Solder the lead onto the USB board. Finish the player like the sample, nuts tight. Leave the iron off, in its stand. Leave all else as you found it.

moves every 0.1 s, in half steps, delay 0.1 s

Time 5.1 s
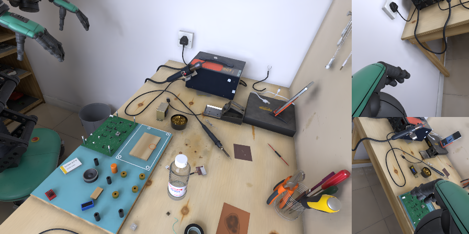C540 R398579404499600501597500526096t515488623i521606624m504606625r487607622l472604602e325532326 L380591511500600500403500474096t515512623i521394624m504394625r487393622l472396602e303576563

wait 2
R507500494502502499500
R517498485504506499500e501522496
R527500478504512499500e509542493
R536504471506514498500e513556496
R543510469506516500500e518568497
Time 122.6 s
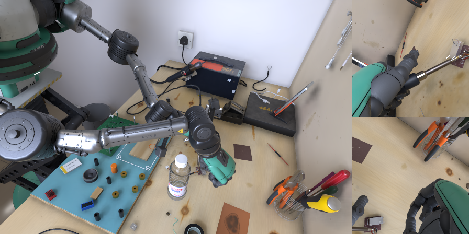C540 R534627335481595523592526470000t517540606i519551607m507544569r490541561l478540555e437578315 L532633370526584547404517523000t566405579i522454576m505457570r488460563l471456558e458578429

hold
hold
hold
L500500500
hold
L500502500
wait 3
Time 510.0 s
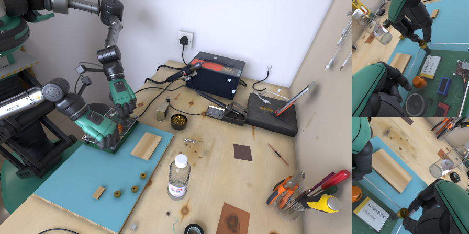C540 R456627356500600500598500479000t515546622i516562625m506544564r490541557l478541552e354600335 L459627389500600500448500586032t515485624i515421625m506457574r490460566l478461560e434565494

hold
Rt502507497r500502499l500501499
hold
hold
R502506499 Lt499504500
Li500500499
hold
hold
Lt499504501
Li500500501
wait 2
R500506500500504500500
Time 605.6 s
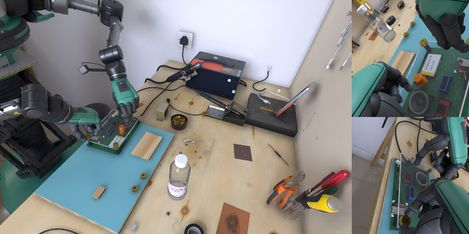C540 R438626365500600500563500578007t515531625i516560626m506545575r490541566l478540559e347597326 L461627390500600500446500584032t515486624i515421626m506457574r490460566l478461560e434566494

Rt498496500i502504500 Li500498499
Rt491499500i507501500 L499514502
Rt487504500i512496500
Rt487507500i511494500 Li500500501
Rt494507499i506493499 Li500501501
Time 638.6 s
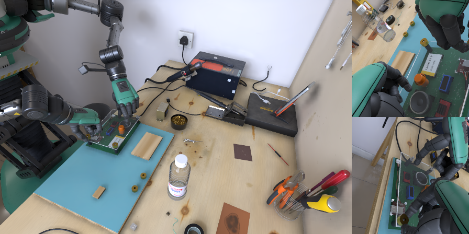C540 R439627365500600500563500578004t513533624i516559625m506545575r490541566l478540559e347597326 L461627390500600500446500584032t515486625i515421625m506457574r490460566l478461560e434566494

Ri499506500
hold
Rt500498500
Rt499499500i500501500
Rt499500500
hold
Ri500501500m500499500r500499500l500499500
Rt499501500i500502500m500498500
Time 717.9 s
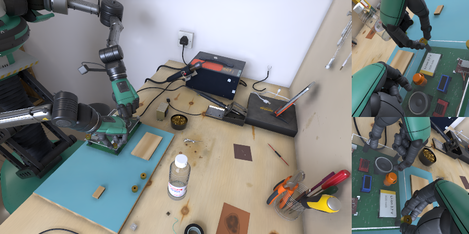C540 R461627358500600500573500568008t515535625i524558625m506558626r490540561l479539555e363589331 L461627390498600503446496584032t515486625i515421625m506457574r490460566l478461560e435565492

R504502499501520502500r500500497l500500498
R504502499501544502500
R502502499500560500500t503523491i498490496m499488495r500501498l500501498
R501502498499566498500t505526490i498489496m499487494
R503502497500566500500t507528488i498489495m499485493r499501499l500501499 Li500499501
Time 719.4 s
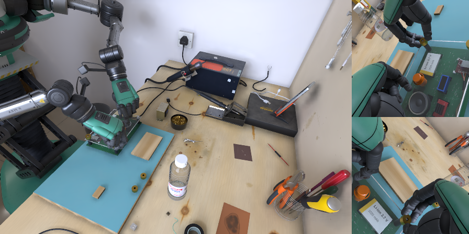C540 R461627358501600501600499491006t510536624i524558625m506556625r490543556l478542551e358596333 L461627390498600503446496584032t515486625i515421625m506457574r490460566l478461560e435565492

hold
hold
R502502499501524502500
R502502499501544502500
R502502499500536500500t513528488
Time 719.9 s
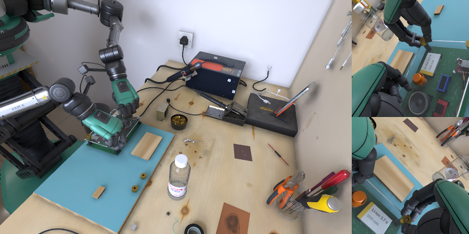C540 R461627358500600501597500477007t513536624i524557625m506558626r490543556l478542551e359597336 L461627390498600503446496584032t515486625i515421625m506457574r490460566l478461560e435565492

R502502499498516501500
hold
Rt514528487m499485492
Rt511522492i497490496m499488495
Rt504508498i499497499m500496499
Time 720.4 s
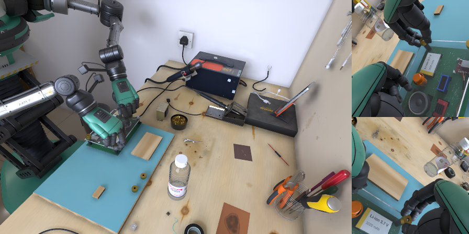C540 R461627358500600500594500467007t512536624i524557625m506559626r490543556l478542551e360597337 L461627390498600503446497584032t515486625i515420625m506457574r490460566l478461560e435565492

Rt500499500i500501500m500501500
Rt500499500m500501500
Rt501498500i500502500m500502500
Rt501498500i500503500m500502500
Rt502494500i500506500m500505499r500499501l500499501
R501500498t502493500i500510500m500507499r500499502
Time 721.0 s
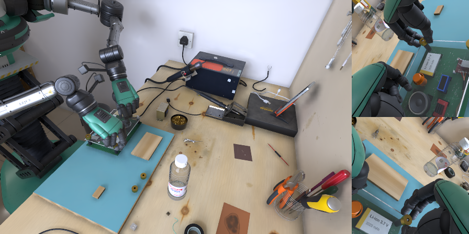C540 R461627358500600500594500466014t512532624i525560625m506562626r490543556l478542551e360597337 L461627390498600503446497584032t515486625i515421625m506457574r490460566l478461560e435565492

Rt502494500i499507500m500505499r500498506l500499504
Rt502497500i499503500r500499504
R502502499502494499500r500499507l501499506
R502502499501466502500t501500500
R502502499501434502500r500499503l501499504
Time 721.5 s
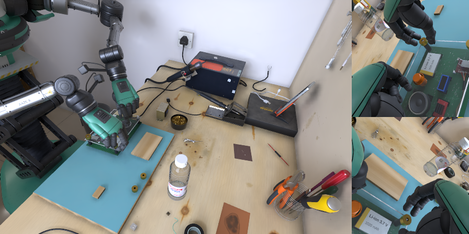C540 R461627358500600500595500469027t515526624i524568625m506567625r490541563l478540557e359597336 L461627390498600503446497584032t515486625i515421625m506457574r490460566l478461560e435565492

R502500499500414500500r500500502 Li500499501
R501498498502414499500r500500501
R499482498502432499500
R496466501500452500500
R483472507501462502500
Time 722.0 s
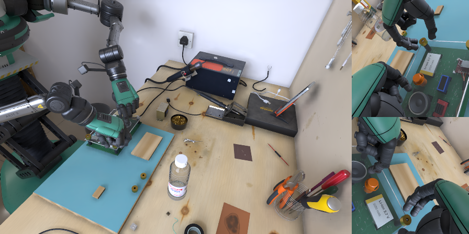C540 R461625358500600500596500529027t515526624i524568625m506567625r490540566l479539559e358592330 L461627390498600503446497584032t515486625i515421626m506457574r490460566l478461560e435565492

R472488510501462502500e489488482
R464502512502460501500 Li500499500
R464504512500458500500
R463504515500458500500 Li501499500
R464502512501460502500
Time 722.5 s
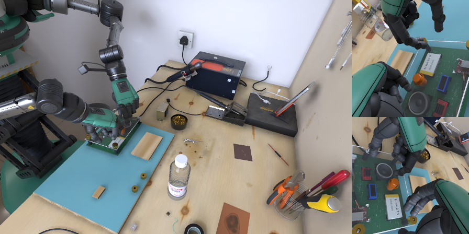C540 R453622361500600499578500563027t515526624i524568625m506567625r490540566l479539559e355590326 L461627390498600503446497584032t515486625i515421625m506457574r490460566l478461560e435565492

R464502512501460502500
R464502512501458502500
R462502513501458502500
R464502512501460502500
R466502512501462502500
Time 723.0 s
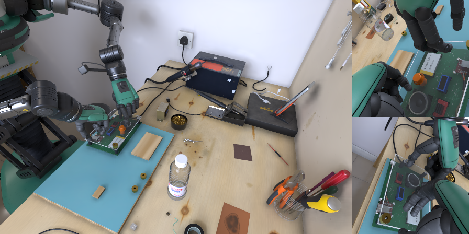C540 R443622364500600499550501586027t515526624i524568625m506567625r490540566l479539559e354590324 L461627390498600503446497584032t515486625i515421625m506457574r490460566l478461560e435565492

R470502510501466502500
R481502505502478501500
hold
Li500499500
hold
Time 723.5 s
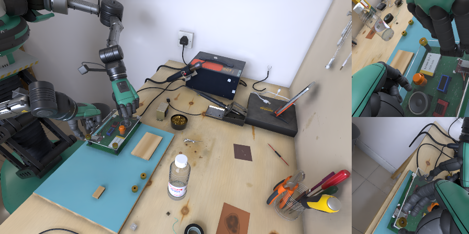C540 R437622366500600500532500595027t515526624i524568625m506567625r490540566l479539559e353590324 L461627390498600503446497584032t515486625i515421625m506457574r490460566l478461560e435565492

R502502499
R504510501
R504518501t500502500i500498500m500498500
R504522501t501504499i500499500m500499500 Li501499501
R502520499t501512497i499496499m500495498r500500498l500500498
R502514499t500502500i500499500m500499500r500499500l501500500
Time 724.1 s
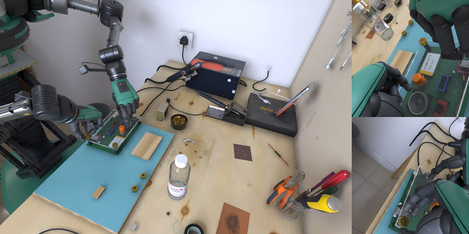C540 R438626366500600500532500595023t515529624i524566625m506566625r490540566l479539559e353591325 L461627390498600503446496584032t515486625i515421625m506457574r490460566l478461560e435565492

Rt500507498i499497499m500497499r500500499l500500499
Rt501512497i499495499m500495499r500500497l500500498
Rt500496501i500500501m500499501r500500501l500500501
Ri501499501m500498501r500500502
Ri501504501m500498501
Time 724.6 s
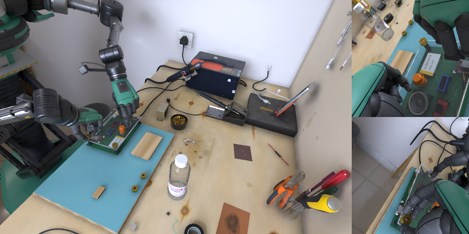C540 R438627366500600500532500595016t515532624i523563625m506562624r490540565l479539558e353591325 L461627390498600503446496584032t515486625i515421625m506457574r490460566l478461560e435565492

Rm500496500
Rm500496500
Rm500496500 Li500499501
Rt500501500m500501500
R501500498498500501500t501510498i499495499m500497498r500500499l500500499
Rt502519494i499491497m500493496r500500497l500500497
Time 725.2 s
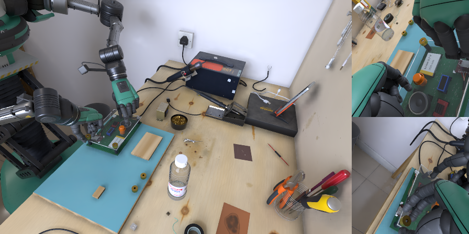C540 R438627366500600500532500595019t515529624i524566625m506558625r490540566l479539560e353591325 L461627390498600503446497584032t515486625i515421626m506457574r490460566l478461560e434565492

Rt502523492i499489497m499489495l501500497
Rt501516494i499494498m499491496r500500497
R501500502t501517494i499494498m499490495r500500497l501501497
R501500502t502518494i499493498
Rt502519493i499492498m500491496r500500497l500500498
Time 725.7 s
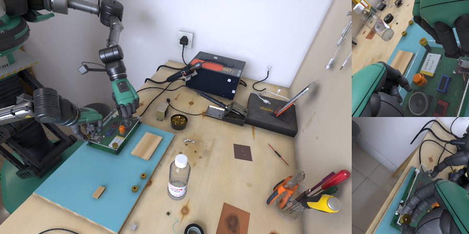C540 R438627366500600499532501595008t515535623i523560624m505556624r490540562l479539555e353591325 L461627390498600503446497584032t515486625i515421626m506457574r490460566l478461560e435565492

Rr500500497l500500498 Li500497500
R501500502500504500500t502520492i498491497m500491496l500500498
R501500502500524500500
R501500502502544499500i499490497m500491496r500501498l500501499
R501500502502556499500 Li501498500
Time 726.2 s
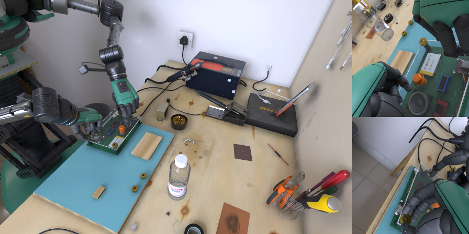C540 R438627366500600499538501592007t514535623i523560624m505555624r490540558l479540553e352591325 L461627390498600503446497584032t515486625i515421625m506457574r490460566l478461560e435565492

R501502502500560500500t505521493l500501499
R502502501500562500500t506521492m501490495r499501499l500501499
R502502501500558500500 Li501498501
R502502499500538500500
Rt507521492i497493497m499488494r500502499
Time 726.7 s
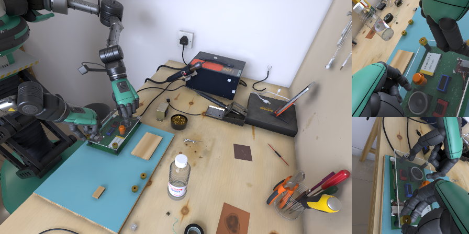C540 R438627366500600500580500560007t512535623i524557624m507557625r490541556l478541551e342595323 L461627390498600503446496584032t515486625i515420625m506457574r490460566l478461560e434565492

hold
Rt509521492m498487494
R502502499500502500500
R502502499500518500500
R502502499500534500500t510521492
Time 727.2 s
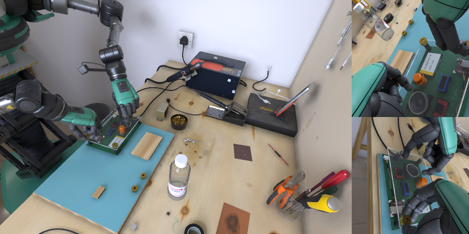C540 R438627366500600500583500556007t512535623i523559624m505556625r490543556l478541551e342595323 L461627390498600503446496584032t515486625i515421625m506457574r490460566l478461560e434565492

R501502504500544500500i498490496m500493496 Li500498501
R501500504500542500500i498489496m500497499 Li500498501
R501500504500528500500
hold
Rt511520492m500495497
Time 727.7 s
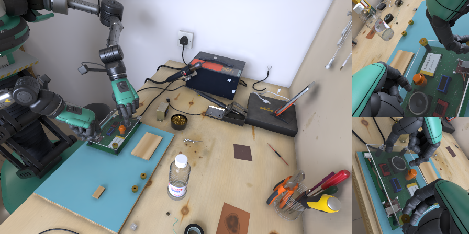C540 R438627365500600500596500530004t512536623i523560624m505552623r490543556l478541551e340597324 L461627390498600503446497584032t515486625i515421626m506457574r490460566l478461560e435565492

hold
R501502504500502500500
R501502504500516500500
R501502504500530500500 Li500497500
R502502506500538500500t513520492i498488495m500496498
R502500506500538500500
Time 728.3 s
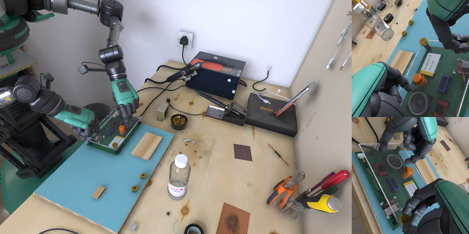C540 R438627365500600500599500517004t511536623i523560624m505551623r490543556l478541551e340599326 L461627390498600503446496584032t515486625i515421625m506457574r490460566l478461560e434565492

R502500506500526500500
Ri498487495m500498499
Ri499488495m500497498 Li501497501
R502500508502500501500
hold
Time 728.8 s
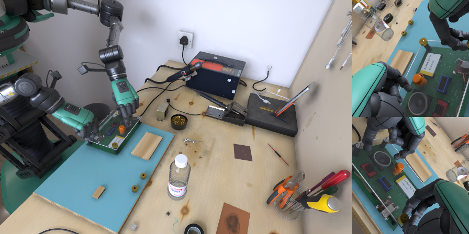C540 R438627365500600499600500502002t512537623i523560624m506548621r490543556l478541551e340600327 L461627390498600503446496584032t515486625i515421625m506457574r490460566l478461560e435565492

Rt514518493
R502500501500500500500 Li501496500
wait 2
Li501496501
Rt510516494i498489496
Rt504507498i499495499m500499500
Rt500499500i500501500m500501500
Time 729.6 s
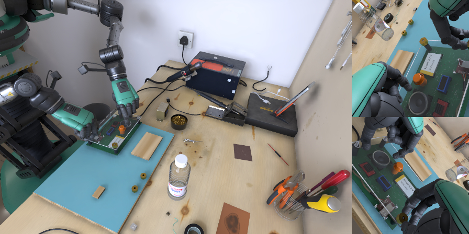C540 R438627364500600499600500501002t514537623i524560624m506547621r490543556l478541551e340600327 L461627390498600503446496584032t515486625i515421625m506457574r490460566l478461560e434565492

Ri500501500
Rt501499500i500502500m500502500
Rt502498500i500502500m500503500
Rt503496500i500504500m500506501
Rt503491501i500508501m500515503r500499502l501498503
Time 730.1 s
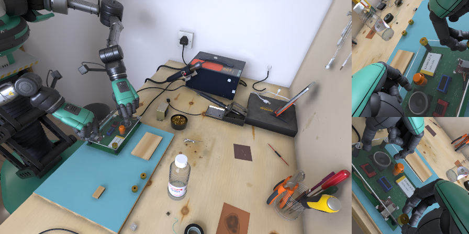C540 R438627365500600500600500501009t513533623i524563624m506551621r490543556l478541551e340600327 L461627390498600503446496584032t515486625i515420625m506457574r490460566l478461560e434565492

R502502499t503490501i500506501m501517504r500498506l501498505 Li500497501
Rt501494501i500503501m501513503r500499504l500499504
Rt500498500i500499500r500497504l500499502
Rt500501500i500499500r500498504l500500502
hold
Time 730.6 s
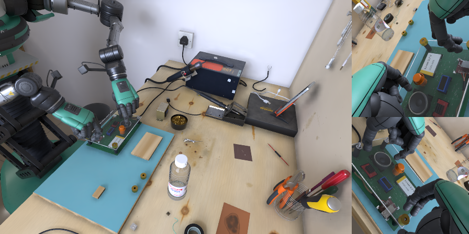C540 R438627365500600500600500501029t515525624i524568625m507568625r490539562l478539556e340600327 L461627390498600503446497584032t515486625i515421626m506457574r490460566l478461560e434565492

Rt500501500
Rr500500502l500500502 Li500496500
Rr500501502
hold
R502500499l501500501 L499516502
R506482498 L499500502
R513462496 L501478504
R539464475500508500500 L512464522502506501500
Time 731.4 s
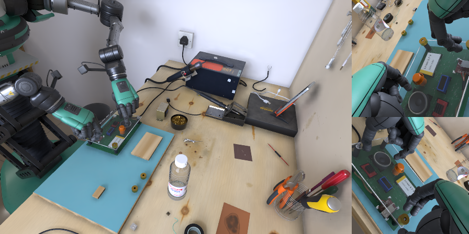C540 R438625365500600500600500501028t515525624i524568625m507568625r490540566l479539559e342600327 L461627390497600504446495584033t515486625i515418626m506457574r490460566l478461560e435565492

R562482447500516500500 L525458547500516500500i500502500
R580496428500520500500 L537470575498526501500i500503500
R585500425500520500500 L546480591498534499500
R586502422499522498500 L553488600498536499500i500502500
R586502422499522498500 L553490601498538499500
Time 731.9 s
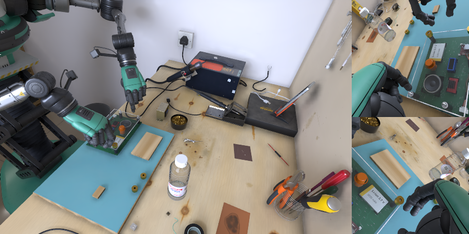C540 R453621352499600500599501489028t515525624i524568625m507568625r490540566l479539559e352596329 L467620403498600504460495591033t515486625i515420626m506457574r490460566l478461560e432561504

R586502420499522498500 L551490600498538499500e477490546
R586502422499522498500 L551490600498538499500e481492536
R582504423499522498500 L545492589498534499500e486494525
R578512429499520498500 L536494571498528501500
R558524447497514497500 L522494542498516501500
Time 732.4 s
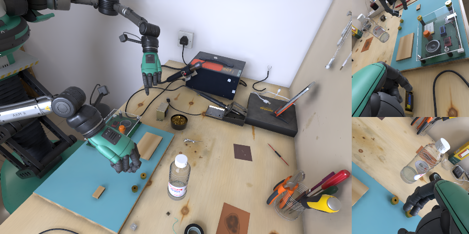C540 R477622331498600501595502469028t515525624i524568625m507568625r490540566l479539559e372583337 L481617430500600502493498600032t515486625i515421626m506457574r490460566l478461560e426559515

R531540471498508499500 L507500517500506500500
R511534487
R503516495
L500498500
hold
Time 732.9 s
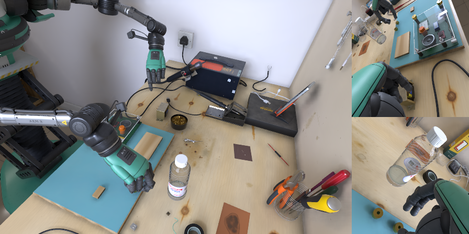C540 R484628326499600500594501465028t515525624i524568625m507568625r490540566l479539559e376580341 L483617434500600501498499600032t515486625i515421626m506457574r490460566l478461560e426559515

R498500501
hold
Li500499500
Lt500505500i501494500m500500508
Lt500514501i504486501m499490530
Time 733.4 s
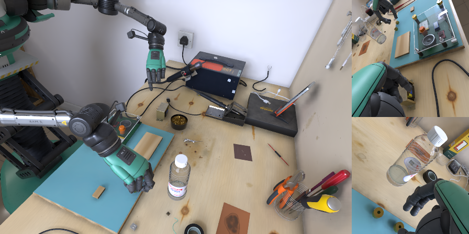C540 R483629326499600500593501465028t515525624i524568625m507568625r490540566l479539559e376581341 L483617434500600501497499600034t515487625i515419626m506457576r490460566l478461560e426559515

Lt500521499i505478499m499462546
Lt500520498i506481498m500441539
Lt500513498i505489498m501455520
Lm501475503
Li502499500m501489500
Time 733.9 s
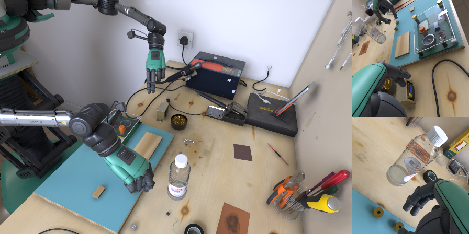C540 R483629326499600500593501465028t515525624i524568625m507568625r490540566l479539559e376581341 L483617434500600501498499600096t515512623i523395624m506401626r490460566l478461560e426559515

hold
R498504501 Lm500496500
R492516500
R487528499
R491532498
